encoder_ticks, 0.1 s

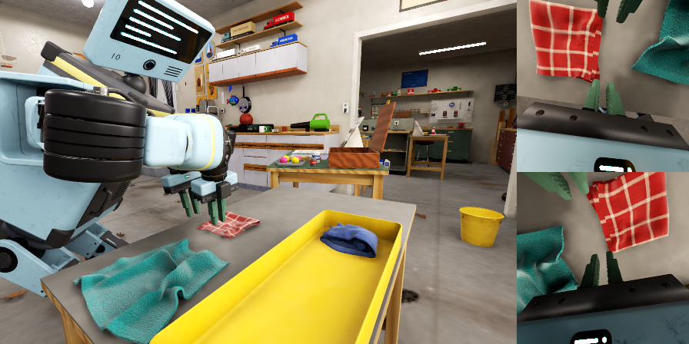R joints 118 56 -93 132 83 -76 -54, 396 -183 64, 2 18 -98, 77 63 13, 14. L joints 112 -8 -92 111 69 -99 68, 317 -109 63, 19 0 -98, -75 -64 -14, 13. Torso joints 295. Base. Camera 449 -815 302, 9 98 -18, 100 -9 -2
3388,2685,985,3551,2991,1186,1437,14,3320,1955,1006,3309,2832,917,2817,13,295,0,0,2048

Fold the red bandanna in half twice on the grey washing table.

3395,2682,978,3552,2991,1187,1441,14,3319,1964,1010,3312,2835,920,2811,14,295,0,0,2048
